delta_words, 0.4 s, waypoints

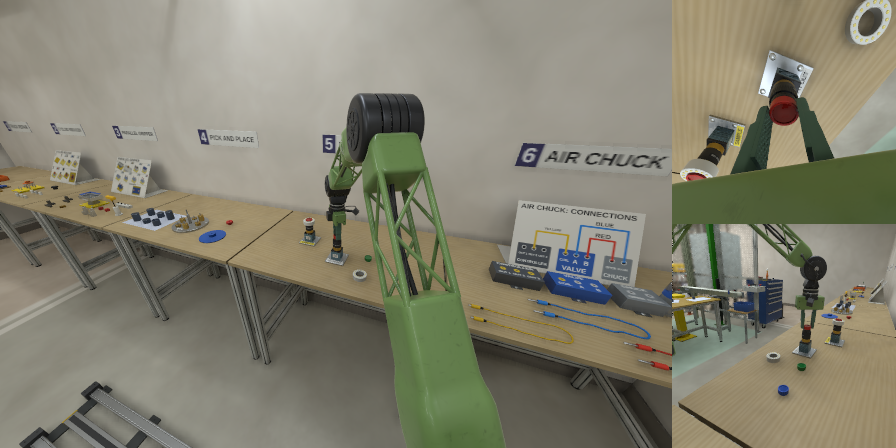R 5 520 864, 0 100 0, 25 0 -97, 32. Base. Camera 639, 0 46 89, 100 0 0

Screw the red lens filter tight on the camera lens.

R up 1 near 1 cw 37 close 9 B500500500
